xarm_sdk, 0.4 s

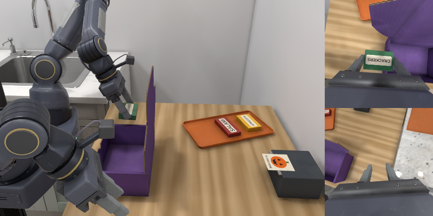R 428 -396 180, 52 19 -83, 35 -94 0, 40. L 374 58 124, 44 2 -90, 4 -100 0, 83. Base. Camera 529 -783 596, -4 87 -48, 100 5 0
right.set_servo_cartesian([427.9, -396.3, 180.4, -179.9, -33.4, 20.5])
right.set_gripper_position(310)
left.set_servo_cartesian([373.7, 57.7, 124.3, 180.0, -26.0, 2.2])
left.set_gripper_position(641)
base.move(0.0, 0.0, 0.0)

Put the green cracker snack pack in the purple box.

right.set_servo_cartesian([427.9, -396.4, 180.1, -179.9, -33.4, 20.5])
left.set_servo_cartesian([380.9, -38.5, 123.0, 180.2, -24.1, 1.3])
left.set_gripper_position(627)
base.move(-0.2, 0.1, 0.0)
